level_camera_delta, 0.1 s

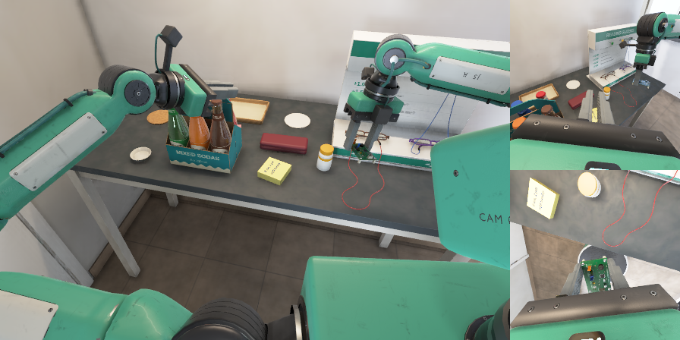R 242 453 562, -16 98 -15, 97 18 17, 44. L -56 310 566, 73 34 60, 58 15 -80, 9. Camera 642, -1 69 72, 100 1 0

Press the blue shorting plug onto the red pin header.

R527512493502485499490 L497495497500500500501
